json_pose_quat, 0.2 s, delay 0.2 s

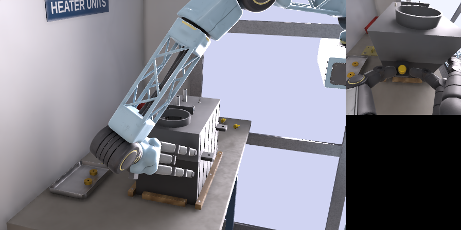R 612 334 162, 1 -87 -50, -100 -1 1, 31, tips 0 -29 157, 30 114 165, 0 25 160, -30 115 165. Base. Camera 277 1221 651, 28 -89 -35, -95 -30 2
{"arm": {"position": [0.612, 0.334, 0.162], "rotation": [0.356, 0.618, -0.606, 0.354], "gripper": 0.031, "thumb": [0.000, -0.029, 0.157], "index": [0.030, 0.114, 0.165], "middle": [0.000, 0.025, 0.160], "ring": [-0.030, 0.115, 0.165]}, "base": [0.000, 0.000, 0.000]}

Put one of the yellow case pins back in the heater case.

{"arm": {"position": [0.613, 0.333, 0.166], "rotation": [0.359, 0.617, -0.604, 0.356], "gripper": 0.032, "thumb": [0.000, -0.029, 0.158], "index": [0.030, 0.125, 0.157], "middle": [0.000, 0.026, 0.160], "ring": [-0.030, 0.123, 0.158]}}
